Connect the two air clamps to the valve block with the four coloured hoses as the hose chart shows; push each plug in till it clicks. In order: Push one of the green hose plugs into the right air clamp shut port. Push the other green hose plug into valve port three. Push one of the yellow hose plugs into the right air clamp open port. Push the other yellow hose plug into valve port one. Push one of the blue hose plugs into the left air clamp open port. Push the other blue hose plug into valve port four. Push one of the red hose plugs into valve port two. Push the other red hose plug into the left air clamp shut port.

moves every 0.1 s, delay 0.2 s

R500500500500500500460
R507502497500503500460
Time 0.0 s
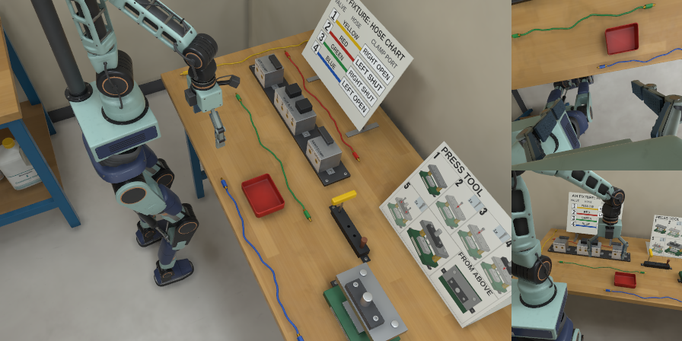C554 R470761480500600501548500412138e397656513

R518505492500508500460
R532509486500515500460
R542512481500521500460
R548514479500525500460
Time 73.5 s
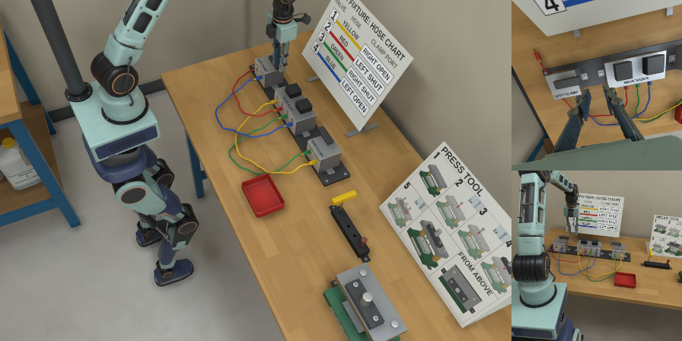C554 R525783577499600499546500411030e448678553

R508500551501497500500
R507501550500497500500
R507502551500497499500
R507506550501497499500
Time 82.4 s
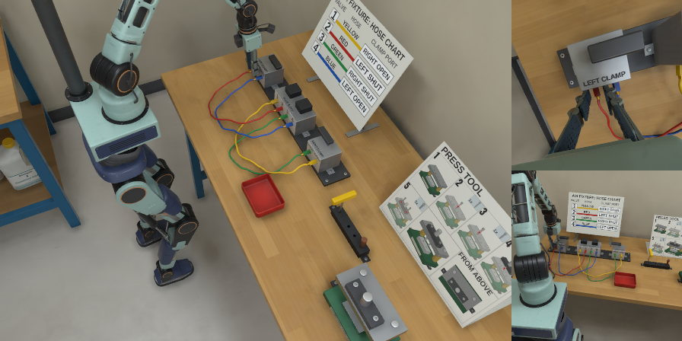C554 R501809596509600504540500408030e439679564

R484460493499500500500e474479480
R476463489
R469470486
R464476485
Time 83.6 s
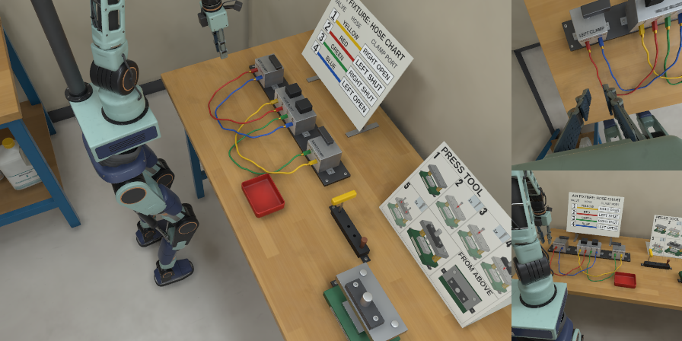C554 R473778584510599504540500408030e411659536

hold
hold
hold
hold
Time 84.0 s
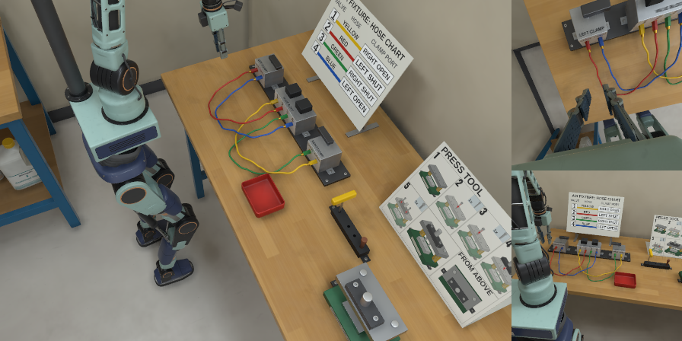C554 R473778585509600504540500408030e411659536

hold
hold
hold
hold
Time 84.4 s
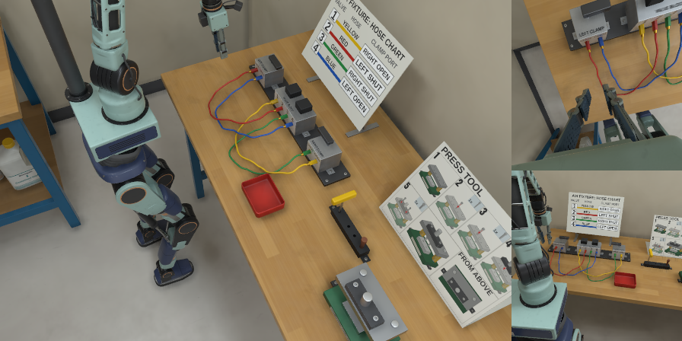C554 R473778585509600504540500408030e411659536

hold
hold
hold
hold
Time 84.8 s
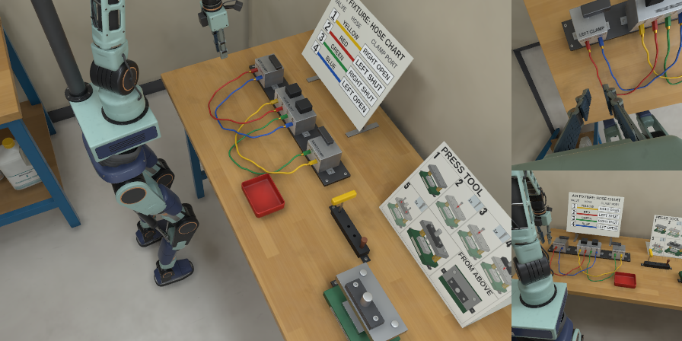C554 R473778585509600504540500408030e411659536

done
